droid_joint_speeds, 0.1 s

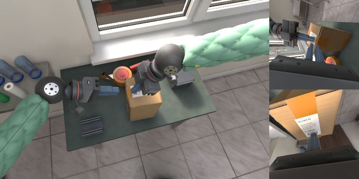R joints 110 24 -120 106 -68 37 -17, 732 100 259, 4 48 -88, -100 8 0, 0. L joints 63 58 -67 105 133 -56 -158, 737 175 282, -7 -90 -42, 3 42 -91, 9. Torso joints 696. Base. Camera 506 178 805, 38 -13 -91, -27 -96 3

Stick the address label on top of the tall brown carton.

[0.00, 0.11, 0.00, 0.05, -0.01, 0.03, -0.06, 1.00, 0.00, 0.00, 0.00, 0.00, 0.00, 0.00, 0.00, 0.92, 0.000, 0.000, 0.000, 0.00]
